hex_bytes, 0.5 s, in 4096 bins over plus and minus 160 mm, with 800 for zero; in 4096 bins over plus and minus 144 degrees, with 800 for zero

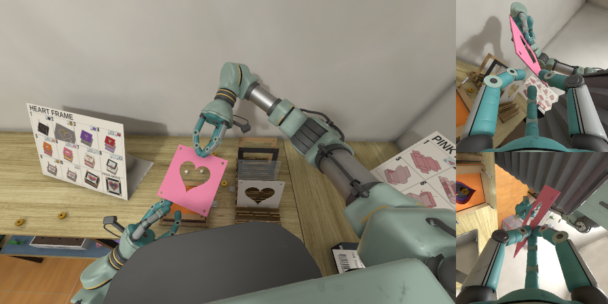R -67 381 321, -37 47 -80, -19 -88 -43, 0, tips 0 -8 146, 5 4 146, -5 4 146. L -152 467 195, 71 -42 56, -19 -89 -42, 26, tips 0 21 146, 18 -10 147, -18 -11 147. Base. Camera 668, 0 76 65, 100 0 0

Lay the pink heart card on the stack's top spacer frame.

8027FD7FC800800800CD58008008008008008008008008007FE81C8DB7FF805801F1B8007A080179A8347F785C8357F6800800800
